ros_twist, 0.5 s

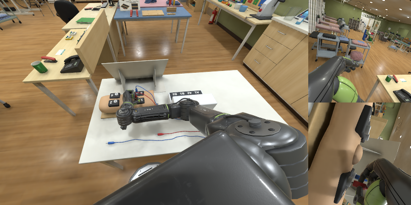R 519 -135 137, 37 -83 -43, 91 41 0, 1, tips 17 35 106, 19 57 108, 7 45 62, -10 43 55, -22 42 51. L 422 410 587, 82 -18 -54, -31 -94 -16, 96, tips 15 12 123, 21 -106 124, 4 -106 125, -13 -107 122, -28 -104 102. Base. Head -27 53. Camera 87 -31 649, 54 -27 -80, -45 -89 0

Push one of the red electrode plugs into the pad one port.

right_twist: {linear: {x: -0.004, y: -0.001, z: -0.008}, angular: {x: 0.00, y: 0.00, z: 0.00}}
right_gripper: {position: 0.000}
right_thumb: {thumb_x: 0.000, thumb_y: 0.000, thumb_z: 0.000}
right_index: {index_x: 0.000, index_y: 0.000, index_z: 0.000}
right_middle: {middle_x: 0.000, middle_y: 0.000, middle_z: 0.000}
right_ring: {ring_x: 0.000, ring_y: 0.000, ring_z: 0.000}
right_little: {little_x: 0.000, little_y: 0.000, little_z: 0.000}
left_twist: {linear: {x: 0.000, y: 0.000, z: 0.000}, angular: {x: 0.00, y: 0.00, z: 0.00}}
left_gripper: {position: 0.096}
left_thumb: {thumb_x: 0.000, thumb_y: 0.000, thumb_z: 0.000}
left_index: {index_x: 0.000, index_y: 0.000, index_z: 0.000}
left_middle: {middle_x: 0.000, middle_y: 0.000, middle_z: 0.000}
left_ring: {ring_x: 0.000, ring_y: 0.000, ring_z: 0.000}
left_little: {little_x: 0.000, little_y: 0.000, little_z: 0.000}
cmd_vel: {linear: {x: 0.000, y: 0.000}, angular: {z: 0.000}}
head: {pan: 0.00, tilt: 0.00}
